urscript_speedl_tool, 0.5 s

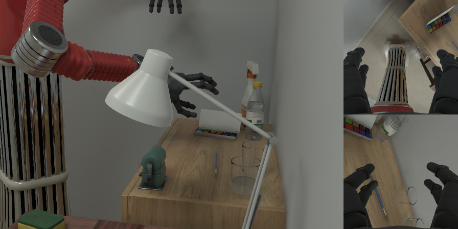R 104 290 1303, 84 42 34, 53 -75 -39, 95, tips 18 -56 147, 18 55 146, -18 56 147, -18 -55 147. L -26 28 1741, 0 100 0, 57 0 -82, 126, tips 18 74 147, 18 -74 147, -18 -74 147, -18 74 147. Camera 487, 1 25 97, 100 -2 0

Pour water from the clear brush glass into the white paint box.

speedl(in_tool([-0.103, 0.017, -0.058, -0.56, -0.47, 1.33]), a=5) # right
rq_move(62) # right
set_thumb([0.000, 0.000, 0.000]) # right
set_index([0.000, 0.000, 0.000]) # right
set_middle([0.000, 0.000, 0.000]) # right
set_ring([0.000, 0.000, 0.000]) # right
speedl(in_tool([0.000, 0.000, 0.000, 0.00, 0.00, 0.00]), a=5) # left
rq_move(0) # left
set_thumb([0.000, 0.000, 0.000]) # left
set_index([0.000, 0.000, 0.000]) # left
set_middle([0.000, 0.000, 0.000]) # left
set_ring([0.000, 0.000, 0.000]) # left
